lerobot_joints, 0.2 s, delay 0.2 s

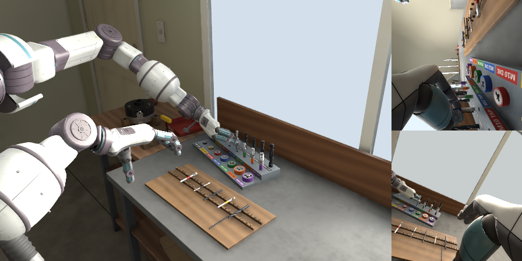R joints 93 34 -73 126 -134 53 -134, 577 162 282, 12 38 -92, 58 72 37, 119, tips 21 -14 152, 30 130 154, 6 130 154. L joints 102 94 -117 92 48 28 -30, 626 705 90, 82 32 -48, -45 87 -19, 0, tips 21 -46 152, 24 -70 154, 9 -55 79. Torso joints 475. Base. Camera 1068 -556 790, -40 81 -44, 91 42 -5
{"right_j1.pos": 92.7, "right_j2.pos": 33.6, "right_j3.pos": -73.3, "right_j4.pos": 126.1, "right_j5.pos": -133.7, "right_j6.pos": 52.6, "right_j7.pos": -134.1, "right_grip.pos": 100, "right_thumb_x.pos": 21.3, "right_thumb_y.pos": -13.6, "right_thumb_z.pos": 151.9, "right_index_x.pos": 29.9, "right_index_y.pos": 129.6, "right_index_z.pos": 153.6, "right_middle_x.pos": 5.7, "right_middle_y.pos": 130.1, "right_middle_z.pos": 154.5, "left_j1.pos": 102.4, "left_j2.pos": 94.3, "left_j3.pos": -116.9, "left_j4.pos": 91.8, "left_j5.pos": 47.9, "left_j6.pos": 27.8, "left_j7.pos": -29.6, "left_grip.pos": 0, "left_thumb_x.pos": 21.2, "left_thumb_y.pos": -46.4, "left_thumb_z.pos": 152.5, "left_index_x.pos": 24.5, "left_index_y.pos": -69.7, "left_index_z.pos": 154.3, "left_middle_x.pos": 8.7, "left_middle_y.pos": -55.5, "left_middle_z.pos": 78.5, "t1.pos": 475.4, "forward.pos": 0.0, "left.pos": 0.0, "turn_left.pos": 0.0}

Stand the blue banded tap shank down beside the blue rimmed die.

{"right_j1.pos": 92.7, "right_j2.pos": 33.6, "right_j3.pos": -73.3, "right_j4.pos": 126.1, "right_j5.pos": -133.7, "right_j6.pos": 52.6, "right_j7.pos": -134.1, "right_grip.pos": 100, "right_thumb_x.pos": 21.2, "right_thumb_y.pos": -13.5, "right_thumb_z.pos": 151.9, "right_index_x.pos": 30.0, "right_index_y.pos": 129.5, "right_index_z.pos": 153.6, "right_middle_x.pos": 5.7, "right_middle_y.pos": 130.2, "right_middle_z.pos": 154.5, "left_j1.pos": 102.0, "left_j2.pos": 93.7, "left_j3.pos": -117.5, "left_j4.pos": 91.2, "left_j5.pos": 49.3, "left_j6.pos": 28.6, "left_j7.pos": -30.9, "left_grip.pos": 0, "left_thumb_x.pos": 22.5, "left_thumb_y.pos": -58.9, "left_thumb_z.pos": 148.6, "left_index_x.pos": 26.4, "left_index_y.pos": -57.8, "left_index_z.pos": 149.9, "left_middle_x.pos": 8.7, "left_middle_y.pos": -55.5, "left_middle_z.pos": 78.4, "t1.pos": 475.5, "forward.pos": 0.1, "left.pos": -0.2, "turn_left.pos": 0.0}
